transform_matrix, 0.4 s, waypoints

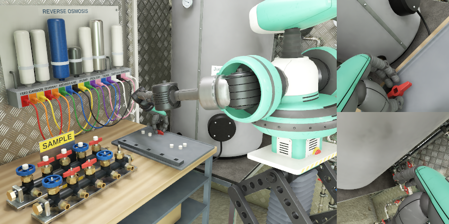R 264 -355 400, -1 0 -100, 88 -48 -1, 96, tips 15 -12 123, 21 106 124, 4 106 125, -13 107 122, -28 104 102. L 625 112 20, 0 0 -100, -8 100 0, 24, tips 15 -27 124, 23 -67 125, 6 -65 125, -10 -40 66, -22 -39 60. Base. Camera -539 911 597, 76 -56 -32, -59 -81 1
right matrix: 0.476 0.879 -0.011 0.264 0.879 -0.476 0.004 -0.355 -0.002 -0.011 -1.000 0.400; gripper: 0.096; thumb: 0.015 -0.012 0.123; index: 0.021 0.106 0.124; middle: 0.004 0.106 0.125; ring: -0.013 0.107 0.122; little: -0.028 0.104 0.102
left matrix: -0.997 -0.082 0.002 0.625 -0.082 0.997 0.001 0.112 -0.003 0.001 -1.000 0.020; gripper: 0.024; thumb: 0.015 -0.027 0.124; index: 0.023 -0.067 0.125; middle: 0.006 -0.065 0.125; ring: -0.010 -0.040 0.066; little: -0.022 -0.039 0.060
base: 0.000 0.000 0.000

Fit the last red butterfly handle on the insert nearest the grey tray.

right matrix: 0.469 0.883 -0.007 0.264 0.883 -0.469 0.008 -0.355 0.004 -0.010 -1.000 0.400
left matrix: -0.997 -0.082 0.002 0.624 -0.082 0.997 0.004 0.112 -0.003 0.004 -1.000 0.016; gripper: 0.020; thumb: 0.015 -0.030 0.124; index: 0.023 -0.064 0.125; middle: 0.006 -0.063 0.125; ring: -0.010 -0.041 0.066; little: -0.022 -0.040 0.058
